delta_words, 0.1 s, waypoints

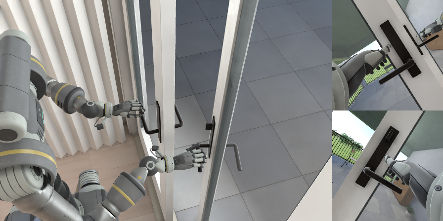R 109 1160 690, 66 71 26, 73 -68 3, 0, tips 54 80 67, 19 68 88, 4 71 94, -11 66 88, -27 58 77. L -126 1146 882, 70 71 -5, -71 68 -18, 0, tips 54 -80 67, 20 -69 88, 4 -70 93, -11 -66 89, -27 -58 77. Camera 2103, -1 78 63, 100 1 0

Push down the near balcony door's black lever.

R right 12 down 31 away 1 ccw 1t501501499i500500500m500500500r500500500l500500501 L left 69 up 17 away 25 tipnear 1t500499500i500501500m500499500r500499500l500500500
